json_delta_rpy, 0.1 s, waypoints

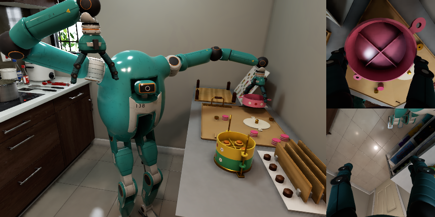R 288 -301 357, 0 0 -100, 0 100 0, 126, tips 0 -75 146, 12 74 147, -12 74 147. L 307 746 116, 0 0 -100, 99 -14 0, 126, tips 0 82 141, 12 -80 143, -12 -80 143. Base. Camera 1010 -508 519, -76 54 -36, 57 82 3

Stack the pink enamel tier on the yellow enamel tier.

{"right": {"position": {"x": 0.1, "y": -0.3, "z": -0.2}, "rotation": {"roll": 0.4, "pitch": -0.2, "yaw": 0.0}}, "left": {"position": {"x": 23.1, "y": -20.7, "z": 42.1}, "rotation": {"roll": -0.1, "pitch": 0.0, "yaw": -0.5}, "thumb": {"thumb_x": 0.0, "thumb_y": -28.5, "thumb_z": 8.2}, "index": {"index_x": 0.0, "index_y": 22.8, "index_z": 7.3}, "middle": {"middle_x": 0.0, "middle_y": 21.8, "middle_z": 7.1}}, "base": {"forward": 0.3, "left": -0.5, "turn_left": 0.0}}
